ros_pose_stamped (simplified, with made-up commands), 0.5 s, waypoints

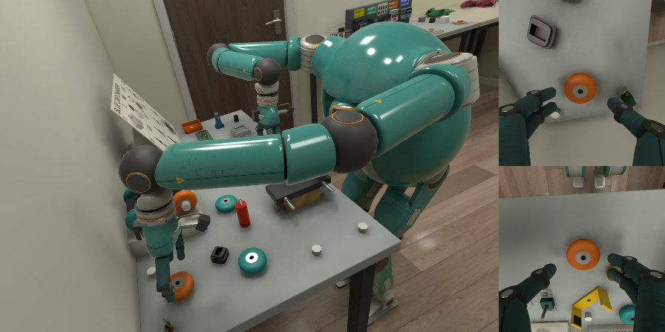R 355 -84 54, 14 0 -99, 0 100 0, 72, tips 0 -45 145, 12 44 146, -12 44 146. L 709 226 57, 14 -3 -99, 26 97 1, 72, tips 0 45 145, 12 -44 146, -12 -44 146. Base. Camera 635 615 489, -24 -80 -54, -91 38 -16
right_pose: {position: {x: 0.3554, y: -0.0842, z: 0.0535}, orientation: {x: -0.001, y: 0.998, z: -0.002, w: 0.069}}
right_gripper: {position: 0.0721}
right_thumb: {thumb_x: 0.0000, thumb_y: -0.0452, thumb_z: 0.1451}
right_index: {index_x: 0.0115, index_y: 0.0440, index_z: 0.1464}
right_middle: {middle_x: -0.0115, middle_y: 0.0440, middle_z: 0.1464}
left_pose: {position: {x: 0.7091, y: 0.2255, z: 0.0568}, orientation: {x: 0.132, y: 0.989, z: -0.004, w: 0.071}}
left_gripper: {position: 0.0718}
left_thumb: {thumb_x: 0.0000, thumb_y: 0.0450, thumb_z: 0.1450}
left_index: {index_x: 0.0115, index_y: -0.0440, index_z: 0.1464}
left_middle: {middle_x: -0.0115, middle_y: -0.0437, middle_z: 0.1464}
base: {forward: 0.0000, left: 0.0000, turn_left: 0.000}

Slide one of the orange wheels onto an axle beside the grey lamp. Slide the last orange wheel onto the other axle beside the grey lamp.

right_pose: {position: {x: 0.3545, y: -0.0834, z: 0.0204}, orientation: {x: -0.001, y: 0.998, z: -0.002, w: 0.069}}
right_gripper: {position: 0.0725}
right_thumb: {thumb_x: 0.0000, thumb_y: -0.0453, thumb_z: 0.1450}
right_index: {index_x: 0.0115, index_y: 0.0444, index_z: 0.1464}
right_middle: {middle_x: -0.0115, middle_y: 0.0444, middle_z: 0.1464}
left_pose: {position: {x: 0.7092, y: 0.2235, z: 0.0206}, orientation: {x: 0.133, y: 0.989, z: -0.004, w: 0.070}}
left_thumb: {thumb_x: 0.0000, thumb_y: 0.0452, thumb_z: 0.1450}
left_index: {index_x: 0.0115, index_y: -0.0435, index_z: 0.1462}
left_middle: {middle_x: -0.0115, middle_y: -0.0436, middle_z: 0.1463}
